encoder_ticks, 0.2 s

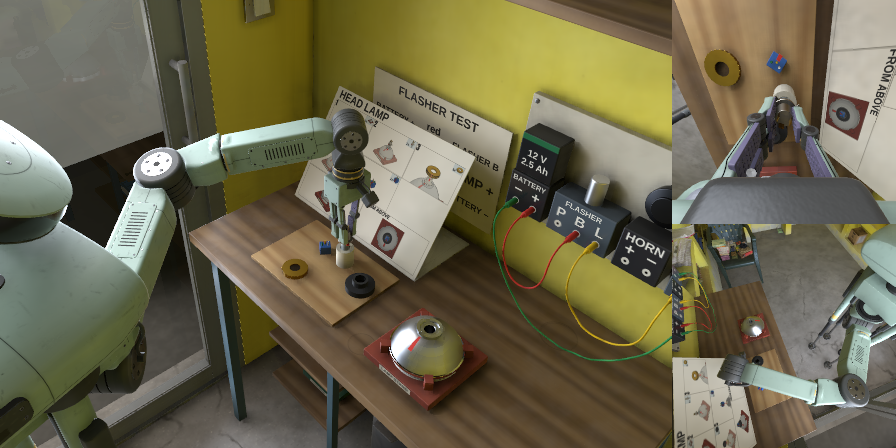R joints -33 104 82 82 78 100 58, 787 -91 105, 0 0 -100, 95 -32 0, 20. Torso joints 574. Base. Camera -96 -630 965, 65 42 -63, 55 -84 1
1672,3226,2978,2980,2932,3185,2703,20,574,0,0,2048

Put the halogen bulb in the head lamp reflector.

1691,3260,2951,2951,2907,3222,2756,0,574,0,0,2048
